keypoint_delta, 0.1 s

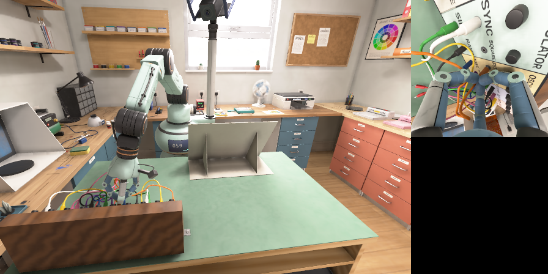R -266 405 466, -22 96 -16, -59 -27 -76, 2, tips 0 -9 133, 6 4 130, -9 7 133. Base. Camera 1339, 0 38 93, 100 -1 0

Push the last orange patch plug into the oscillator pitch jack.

R500505496497499496503501503t500517487i486491486m521487479 B500500500
